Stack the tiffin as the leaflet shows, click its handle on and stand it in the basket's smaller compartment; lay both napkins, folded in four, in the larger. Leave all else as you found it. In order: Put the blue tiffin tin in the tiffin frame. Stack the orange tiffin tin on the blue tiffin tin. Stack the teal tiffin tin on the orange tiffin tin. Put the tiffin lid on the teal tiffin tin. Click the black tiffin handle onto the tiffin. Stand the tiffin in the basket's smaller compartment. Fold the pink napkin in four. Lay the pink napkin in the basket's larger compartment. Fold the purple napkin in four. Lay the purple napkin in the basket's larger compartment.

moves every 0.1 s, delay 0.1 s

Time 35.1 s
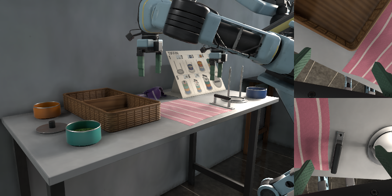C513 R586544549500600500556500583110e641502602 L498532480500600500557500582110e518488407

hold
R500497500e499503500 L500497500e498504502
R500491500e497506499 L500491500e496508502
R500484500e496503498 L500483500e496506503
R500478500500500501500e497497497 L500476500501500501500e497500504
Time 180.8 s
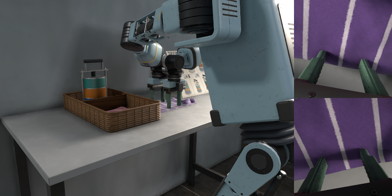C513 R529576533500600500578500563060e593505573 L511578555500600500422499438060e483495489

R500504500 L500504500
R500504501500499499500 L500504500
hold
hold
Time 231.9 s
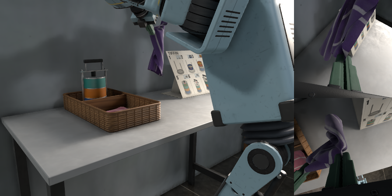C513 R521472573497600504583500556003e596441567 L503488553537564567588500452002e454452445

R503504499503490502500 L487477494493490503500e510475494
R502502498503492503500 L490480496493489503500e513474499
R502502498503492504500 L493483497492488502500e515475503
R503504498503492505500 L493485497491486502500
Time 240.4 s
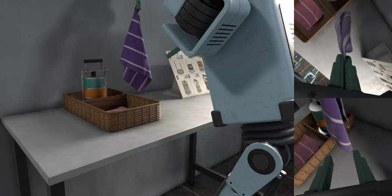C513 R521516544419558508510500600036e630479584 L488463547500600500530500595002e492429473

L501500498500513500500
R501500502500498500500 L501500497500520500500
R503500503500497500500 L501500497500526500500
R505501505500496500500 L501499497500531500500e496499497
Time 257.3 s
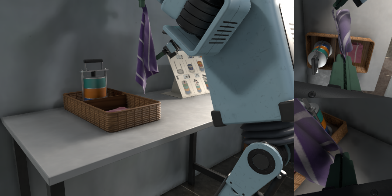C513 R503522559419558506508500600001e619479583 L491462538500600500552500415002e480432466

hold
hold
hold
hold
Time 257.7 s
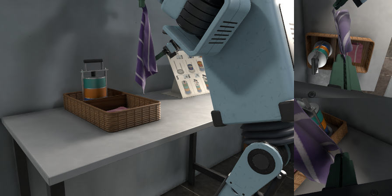C513 R503522559419558506508500600001e619479583 L491462538500600500552500415002e480432466

hold
hold
hold
hold
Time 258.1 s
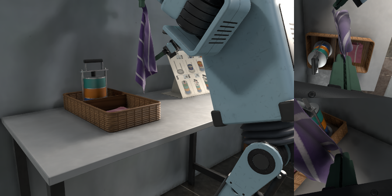C513 R503522559419558506508500600001e619479583 L491462538500600500552500415002e480432466

hold
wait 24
R506499500500498497500 L501502497
R514497500501496493500 L503504492499499501500
R524494499501493488500 L506506485498498502500
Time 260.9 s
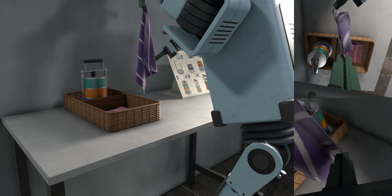C513 R505522559420560505506500600001e620475583 L491462537500600500552500415002e479432464

R533493498501490483500 L508509479498498503500
R539490498501488480500 L509513476498498503500
R542487497501487478500 L509515476497497503500
R542485496502486477500 L510518476497497503500e492497484
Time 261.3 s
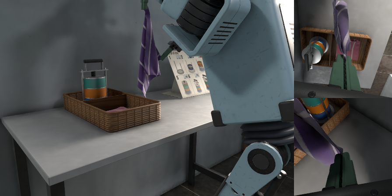C513 R517519558434575497494498600001e626465582 L494466529496600497554500416002e475431459

R542483496504485477500 L510520476497497504500
R542480495505485478500 L510521476497497504500
R541478494506486478500 L511523478497498503500
R540477493507486478500e496475491 L512525480497498503500
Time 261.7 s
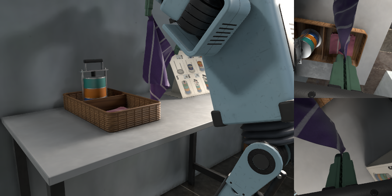C513 R535512556462592491473498596001e630456580 L498474519490599493558500418002e472430453

R538477492509486479500e494474490 L514526481497497503500
R536477490510487480500e492474489 L516525482497497503500
R535478489511487480500 L517525483497497503500
R532477489511487481500 L518522486498498503500
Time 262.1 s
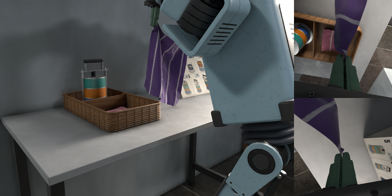C513 R551503552492600498454499589001e629446576 L504486510486598489561499421002e470431452

R528481489510488483500 L517521488498498503500e505497505
R520486491508491487500 L513516491498498502500
R513490495506494492500 L508510494
R507495498503497496500 L504505497
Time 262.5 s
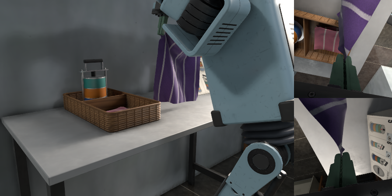C513 R563495547515598512439499579001e625438572 L511494505482597485563500422002e472430454

hold
hold
hold
L500500500
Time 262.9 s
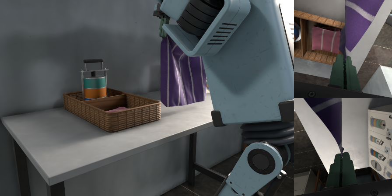C513 R565493547518597515437499578001e624437571 L512495504482597485563500423002e472431454

hold
hold
hold
hold
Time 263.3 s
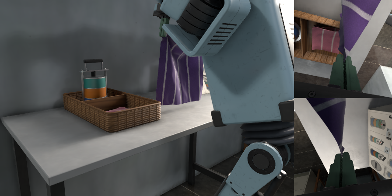C513 R564493547518597515437499578001e624437571 L512495504482597485563500423002e472431454

hold
hold
hold
hold
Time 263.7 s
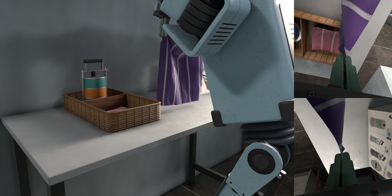C513 R564493547518597515437499578001e624437571 L512495504482597485563500423002e472431454

hold
hold
hold
hold
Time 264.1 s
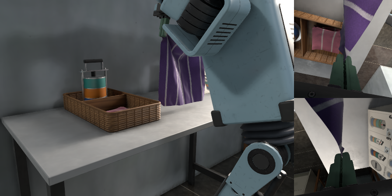C513 R564493547518597515437499578001e624437571 L512495504482597485563500423002e472431454

hold
hold
hold
hold
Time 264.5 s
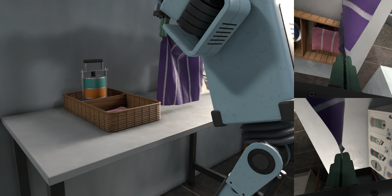C513 R564493547518597515437499578001e624437571 L512495504482597485563500423002e472431454

hold
hold
hold
hold
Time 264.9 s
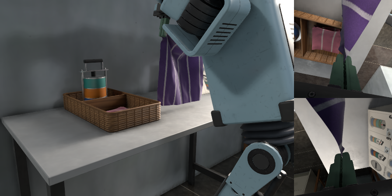C513 R564493547518597515437499578001e624437571 L512495504482597485563500423002e472431454

hold
hold
hold
hold
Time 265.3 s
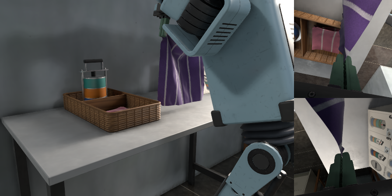C513 R564493547518597515437499578001e624437571 L512495504482597485563500423002e472431454

hold
hold
hold
hold
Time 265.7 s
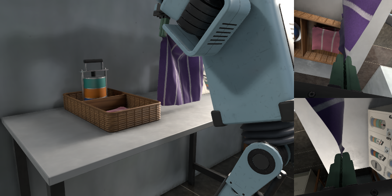C513 R564493547518597515437499578001e624437571 L512495504482597485563500423002e472431454

hold
hold
hold
hold
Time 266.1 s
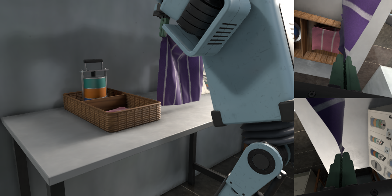C513 R564493547518597515437499578001e624437571 L512495504482597485563500423002e472431454

hold
hold
R496504503 L496504503500500501500
R492509507500499500500 L491509507
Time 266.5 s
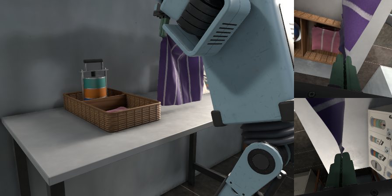C513 R564493547518597515437499578001e624437571 L512495504482597485563500423002e472431454

R486517514500499499500 L485517513
R480523521e485510505 L479522519
R476527526e483513506 L475527525
R476528528e483515506 L474528528500500501500
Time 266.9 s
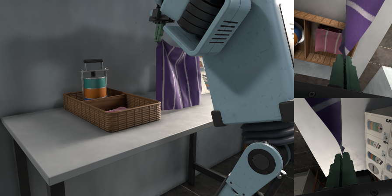C513 R559500552519597515437500578001e619440573 L506502509481597484563500423002e470435457

R476530529e482517506 L474530529
R475532530e481519506 L474531530
R474533530e479519505 L475532530
R475537530e488511503 L475537529e501524519
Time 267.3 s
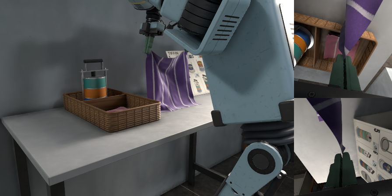C513 R548513565519597515437500578001e612447575 L495514522481597484563500423002e469444464

R476539529501499500500e490504499 L475539529e503526520
R476539529e476529503 L475539529501500500500e504529521
R476539526e477537505 L477539528e506529519
R481541523e479532502 L480540524e506530518
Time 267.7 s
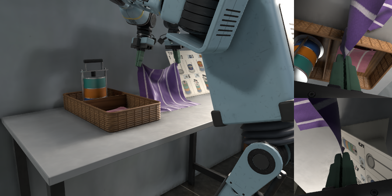C513 R538528578519597516436500577001e602455576 L484530534481597484563500423002e470455473

R489530514 L489530514501500500500
R499523501 L500523501
R511516486 L512516487
R520511476 L520511476
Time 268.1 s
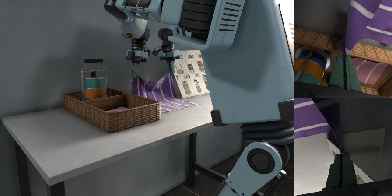C513 R533543584519597516437500577001e596465577 L480545540481597484563500423002e472466478

R524509472e515496505 L523509472e493492490
R524509472e514496504 L523509472
R519507478e510499503 L519507478
R512504486e506500502 L512505486
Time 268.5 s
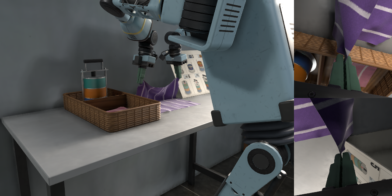C513 R544548571519597516437500577001e603465579 L490549527481597485563500422002e468463474

R505502493e501499500 L506502494
hold
hold
hold
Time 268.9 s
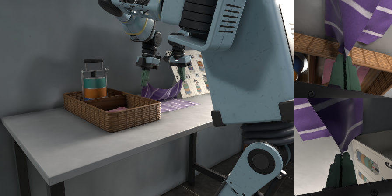C513 R546548569519597516437500577001e603465579 L492550525481597485563500423002e468463473

hold
hold
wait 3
R502493498 L502493497
R505484496 L504484495
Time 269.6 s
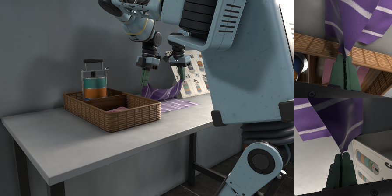C513 R546548569519597516437500577001e603464579 L492550525481597484563500423002e468462473

R509471492 L508472491
R513462488499500500500 L512463486
R516456485e520475497 L514456482e500471485
R518455482e520474495 L516455479e501470484
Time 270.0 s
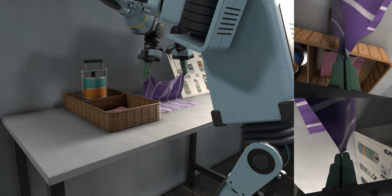C513 R549537565519597515437500577001e608459579 L495539521481597485563500422002e467456469

R520455479e521474494 L519456477e502471484
R521456477e511486497 L520457475e503473483
R521459477e508497501 L520460475e504475484
R521462478e518475490 L520462477
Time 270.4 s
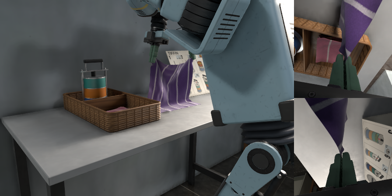C513 R557518557519597516436500577001e617449577 L503520512481597485563500423002e468444462

R519467480e518469487 L518467479
R515469481e515477490 L516470481
R514477483499500500500e512488494 L514478483499500500500
R511480487 L511481487
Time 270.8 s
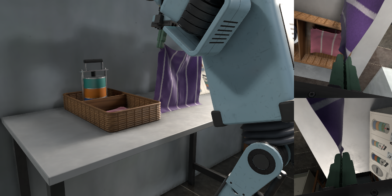C513 R565503547519597516436500577001e623441573 L510505502481597485563500423002e470434455

R508487491 L508487490
R505491493 L506491493
R503495496 L503495497
hold
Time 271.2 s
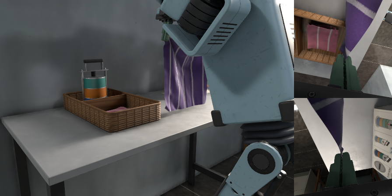C513 R569497543518597515436500577001e627437571 L514499497481597484563500422002e471431452

hold
hold
hold
hold
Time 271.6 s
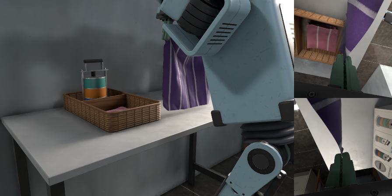C513 R570497543518597515436500577001e627437571 L514499497481597484563500422002e471431452

hold
hold
hold
hold
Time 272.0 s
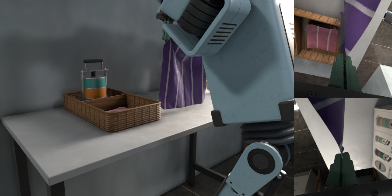C513 R570497543518597515436500577001e627437571 L514499497481597484563500422002e471431452

hold
hold
hold
hold
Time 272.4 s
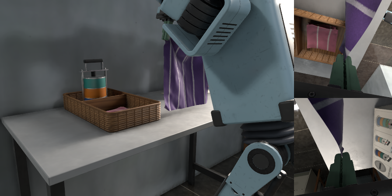C513 R570497543518597515436500577001e627437571 L514499497481597484563500422002e471431452

hold
hold
hold
hold
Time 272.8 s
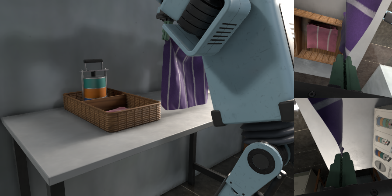C513 R570497543518597515436500577001e627437571 L514499497481597484563500422002e471431452

hold
hold
hold
hold
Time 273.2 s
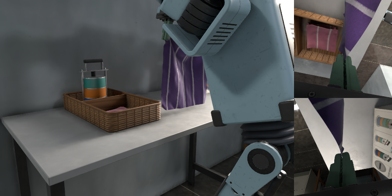C513 R570497543518597515436500577001e627437571 L514499497481597484563500422002e471431452

hold
hold
hold
hold
